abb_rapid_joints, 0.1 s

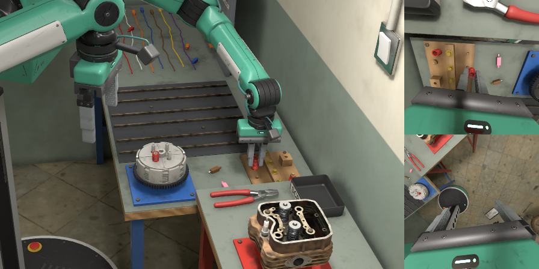R joints 156 82 -132 124 -70 105 -139, 395 -424 502, 0 0 -100, 0 -100 0, 110. L joints 61 24 -84 76 -114 77 -20, 635 114 71, 1 -1 -100, -96 -29 0, 17. Torso joints 769. Base. Camera 728 -1354 1138, -14 82 -56, 98 20 5
T_ROB_R: MoveAbsJ [156.5,81.6,-132.0,123.7,-69.5,105.4,-138.5], vmax, fine, tool0;
T_ROB_R: g_MoveTo 110.0;
T_ROB_L: MoveAbsJ [61.2,24.0,-84.2,75.7,-114.2,76.8,-20.0], vmax, fine, tool0;
T_ROB_L: g_MoveTo 16.8;
Set_torso [768.6];
Set_base [0.0,0.0,0.0];

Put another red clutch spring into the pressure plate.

T_ROB_L: MoveAbsJ [61.1,27.1,-84.5,86.6,-115.1,79.9,-12.6], vmax, fine, tool0;
T_ROB_L: g_MoveTo 11.9;
Set_base [-0.1,0.2,0.0];
